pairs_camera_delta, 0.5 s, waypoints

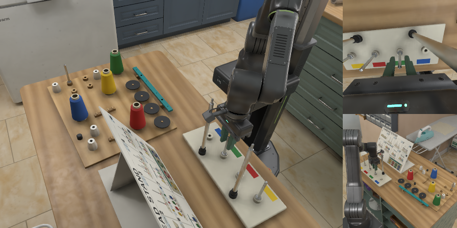R 171 86 867, -4 70 71, -46 -65 61, 24. Base. Camera 764, 4 -70 -72

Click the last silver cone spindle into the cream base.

position x=+13 y=-19 z=-4 rotation rx=+0.2 ry=+0.1 rz=+0.0 grip=-1 | base forward=+0 left=+0 turn_left=+0.0
